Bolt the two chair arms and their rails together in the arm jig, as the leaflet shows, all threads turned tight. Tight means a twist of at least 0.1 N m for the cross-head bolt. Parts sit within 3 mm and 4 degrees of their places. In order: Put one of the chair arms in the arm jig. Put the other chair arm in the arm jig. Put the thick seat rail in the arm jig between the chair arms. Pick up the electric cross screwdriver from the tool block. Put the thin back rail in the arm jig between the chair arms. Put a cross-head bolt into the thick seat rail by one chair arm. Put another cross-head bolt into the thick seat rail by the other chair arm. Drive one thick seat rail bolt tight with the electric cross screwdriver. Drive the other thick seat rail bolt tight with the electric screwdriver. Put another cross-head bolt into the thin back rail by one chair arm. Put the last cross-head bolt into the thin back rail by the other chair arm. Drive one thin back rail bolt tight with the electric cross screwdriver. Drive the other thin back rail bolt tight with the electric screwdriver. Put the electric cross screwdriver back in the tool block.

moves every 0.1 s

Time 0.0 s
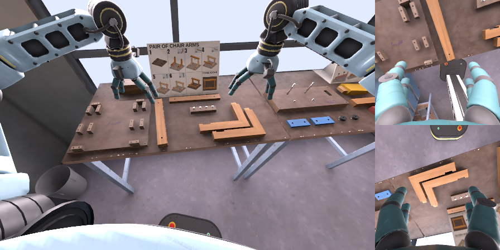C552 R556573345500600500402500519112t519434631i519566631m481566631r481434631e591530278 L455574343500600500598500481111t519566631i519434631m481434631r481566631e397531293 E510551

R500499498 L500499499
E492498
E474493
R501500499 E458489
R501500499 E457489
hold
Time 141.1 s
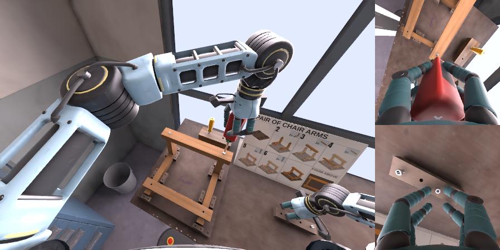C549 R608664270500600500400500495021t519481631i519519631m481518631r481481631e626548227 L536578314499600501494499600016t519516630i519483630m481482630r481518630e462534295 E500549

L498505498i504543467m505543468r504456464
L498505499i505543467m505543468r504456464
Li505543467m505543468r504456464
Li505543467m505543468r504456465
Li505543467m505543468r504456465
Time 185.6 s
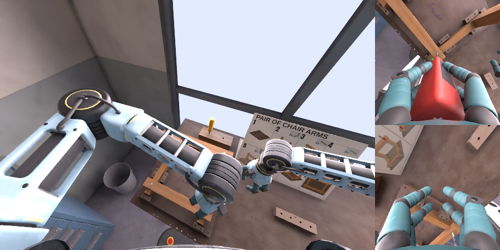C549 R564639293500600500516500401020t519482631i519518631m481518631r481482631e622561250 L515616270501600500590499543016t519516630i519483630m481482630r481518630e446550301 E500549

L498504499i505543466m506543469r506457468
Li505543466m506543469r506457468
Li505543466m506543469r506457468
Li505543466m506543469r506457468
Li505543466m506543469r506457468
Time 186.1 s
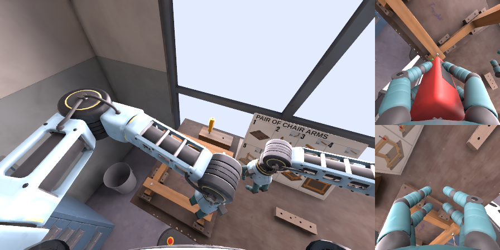C549 R564639293500600500516500401020t519482631i519518631m481518631r481482631e622561250 L515616270501600500590499543016t519516630i519483630m481482630r481518630e446550301 E500549

Li505543466m506543469r506457468
Li505543466m506543469r506457468
Li505543466m506543469r506457468
Li505543467m506543469r506457469
L499503499i505543467m506543469r506457469
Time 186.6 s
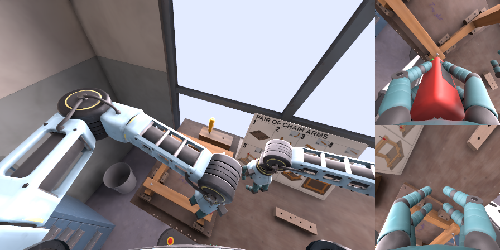C549 R564639293500600500516500401020t519482631i519518631m481518631r481482631e622561250 L515616270501600500590499543016t519516630i519483630m481482630r481518630e446550301 E500549

Li505543467m506543469r506457469
Li505543467m506543469r506457468
Li505543467m506543469r506457468
L499503499i505543467m506543469r506457469
Li505543467m506543469r506457469
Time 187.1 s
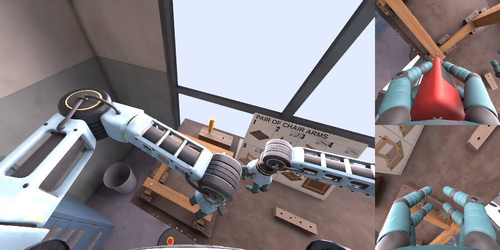C549 R564639293500600500516500401020t519482631i519518631m481518631r481482631e622561250 L515616270501600500590499543016t519516630i519483630m481482630r481518630e446550301 E500549

Li505543467m506543469r506457469
L498503499i505543467m506543469r506457468
Li505543467m506543469r506457468
Li505543467m506543469r506457469
L499503499i505543467m506543469r506457469
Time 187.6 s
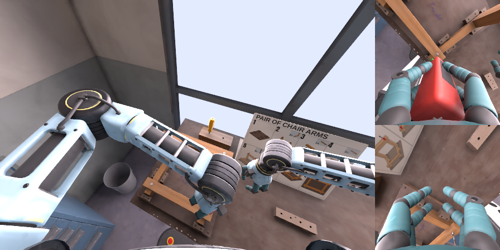C549 R564639293500600500516500401020t519482631i519518631m481518631r481482631e622561250 L515617270501600500590499543016t519516630i519483630m481482630r481518630e446550301 E500549

Li505543467m506543469r506457469
Li505543467m506543469r506457469
Li506543467m506543469r506457468
L498503499i506543467m506543469r506457468
Li506543467m506543469r506457469
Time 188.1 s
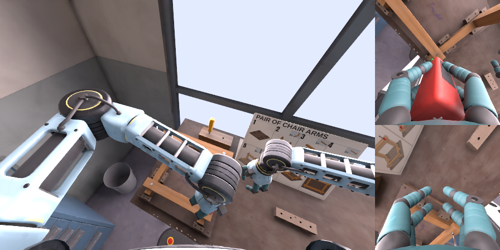C549 R564639293500600500516500401020t519482631i519518631m481518631r481482631e622561250 L515617270501600500590499543016t519516630i519483630m481482630r481518630e446550301 E500549

Li506543467m506543469r506457469
Li506543467m506543469r506457468
L499503498i506543467m506543469r506457468
Li506543467m506543469r506457468
Li506543467m506543469r506457468
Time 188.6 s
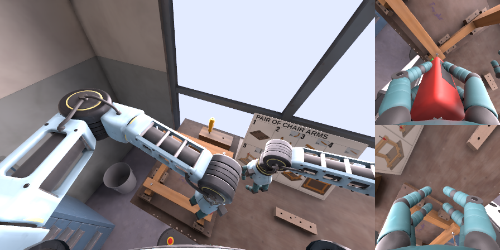C549 R564639293500600500516500401020t519482631i519518631m481518631r481482631e622561250 L515617270501600500590499543016t519516630i519483630m481482630r481518630e446550301 E500549

Li506543467m506543469r506457468
Li506543467m506543469r506457468
L498503499i506543467m506543469r506457468
Li506543467m506543469r506457468
Li506543467m506543469r506457468
Li506543467m506543469r506457468
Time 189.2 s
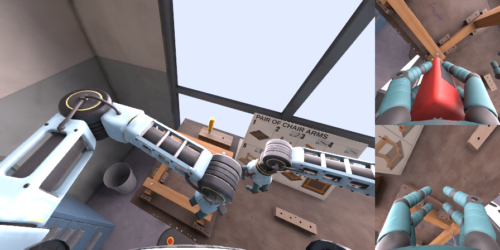C549 R563639293500600500516500401020t519482631i519518631m481518631r481482631e622561250 L515617270501600500590499545016t519515630i519483630m481482630r481518630e446550301 E500549

Li506543467m506543469r506457468
Li506543467m506543469r506457468
L499502499500501500500i506543467m506543469r506457468
L499501499500499500500t497471484i506543467m506543469r506457468
L499500499500496500500i506543467m506543469r506457468
L499499499500494500500i506543467m506543469r506457468
L499495499500495500500i506543467m506543469r506457468
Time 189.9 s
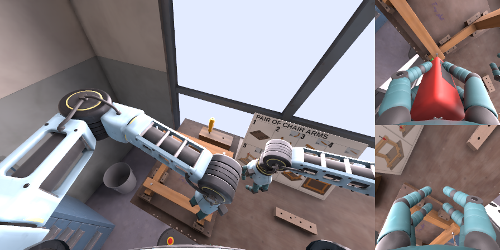C549 R564639293500600500516500401020t519482631i519518631m481518631r481482631e622561250 L515617270501600500588499548016t519516630i519483630m481482630r481518630e446550301 E500549

L499490498i506543467m506544469r506457468
L499480498i506543467m506544469r506457468
L498472498i506543467m506544469r506457468
L498471499i506543467m506544468r506457468
L499475499i506543467m506544468r506457468
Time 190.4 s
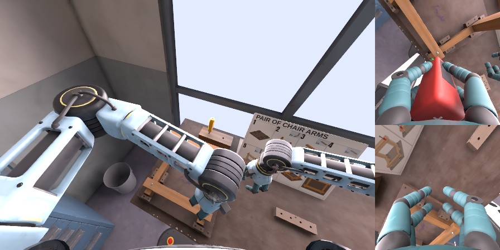C549 R563639293500600500516500401020t519482631i519518631m481518631r481482631e622561250 L515611269501600500586499550016t519516630i519483630m481482630r481518630e445547301 E500549

L499483499i506543467m506544468r506457468
Li506543467m506544468r506457468
Li506543467m506544468r506457468
Li506543467m506544468r506457468
Li506543467m506544468r506457468
Li506543467m506544468r506457468
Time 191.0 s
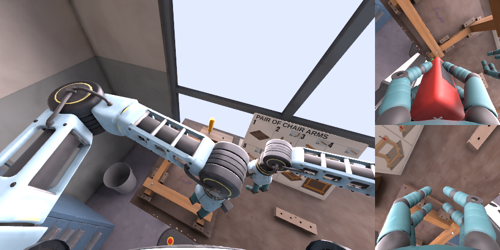C549 R563639293500600500516500401020t519482631i519518631m481518631r481482631e622561250 L515606270501600500586499550016t519516630i519483630m481482630r481518630e445546301 E500549

Li506543467m506544468r506457468
Li506543467m506544468r506457468 B500499496
Li506543467m506544468r506457468 B500498487
Li506543467m506544468r506457468 B500496474
Li506543467m506544468r506457468 B499493462
Li506543467m506544468r506457468 B499491451
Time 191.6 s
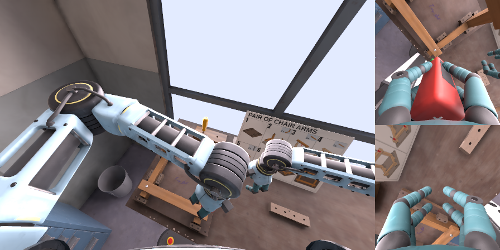C549 R564638293500600500516500401020t519482631i519518631m481518631r481482631e624561248 L515606269501600500586499550016t519516630i519483630m481482630r481518630e448546301 E500549

Li506543467m506544468r506457468 B499489442
Li506543467m506544468r506457468 B499488433
Li506543467m506544468r506457468 B498487427
Li506543467m506544468r506457468 B498486422
Li506543467m506544468r506457468 B498486420
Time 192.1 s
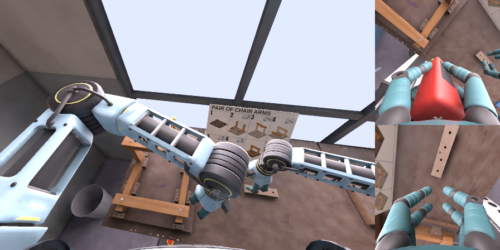C549 R564639293500600500516500401020t519482631i519518631m481518631r481482631e622561250 L515606269501600500586499550016t519516630i519483630m481482630r481518630e445546300 E500549

Li506543467m506544468r506457468 B498486419
Li506543467m506544468r506457468 B498486421
Li506543467m506544468r506457468 B498486425
Li506543467m506544468r506457468 B498487430
Li506543467m506544468r506457468 B499489438
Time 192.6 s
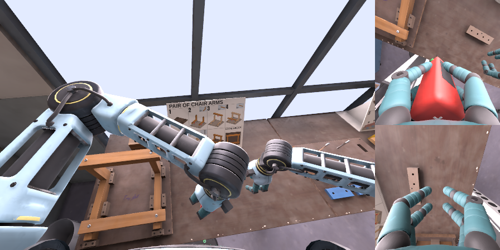C549 R563639293500600500516500401020t519482631i519518631m481518631r481482631e622561250 L515606269501600500586499550016t519516630i519483630m481482630r481518630e445546301 E500549

Li506543467m506544468r506457468 B499491447
Li506543467m506544468r506457468 B499493457
Li506543467m506544468r506457468 B499494469
Li506543467m506544468r506457468 B500496481
Li506543467m506544468r506457468
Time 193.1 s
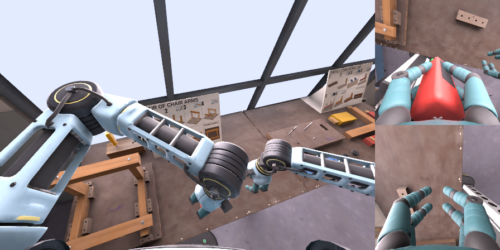C549 R563639293500600500516500401020t519482631i519518631m481518631r481482631e622561251 L515606270501600500586499550016t519516630i519483630m481482630r481518630e444546301 E500549

Li506543467m506544468r506457468
Li506543467m506544468r506457468
Li506543467m506544468r506457468
Li506543467m506544468r506457468
Li506543467m506544468r506457468
